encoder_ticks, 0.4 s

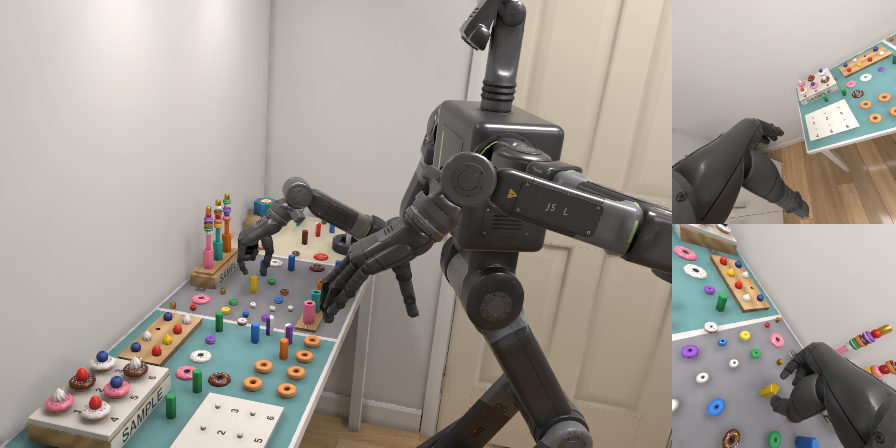R joints 10 12 -2 108 17 -81 -5, 463 -230 865, 0 0 -100, 98 20 0, 15, tips 15 25 125, 15 68 125, 7 43 74, -10 41 66, -21 39 60. L joints 93 116 -78 133 87 -66 19, 276 440 1112, 0 0 -100, -100 0 0, 96, tips 15 12 123, 21 -106 124, 4 -106 125, -13 -107 122, -28 -104 102. Torso joints 368. Base. Camera 409 1195 1503, -9 -94 -33, -99 7 7
2167,2184,2029,3277,2242,1132,1991,15,15,25,125,15,68,125,7,43,74,-10,41,66,-21,39,60,3106,3368,1156,3564,3039,1298,2269,96,15,12,123,21,-106,124,4,-106,125,-13,-107,122,-28,-104,102,368,0,0,2048

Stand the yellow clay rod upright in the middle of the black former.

2150,2197,2011,3249,2244,1183,2001,15,15,25,125,15,68,125,7,43,73,-10,40,65,-21,40,59,3106,3368,1156,3564,3039,1297,2268,96,15,12,123,21,-106,124,4,-106,125,-13,-107,122,-28,-104,102,367,0,0,2048
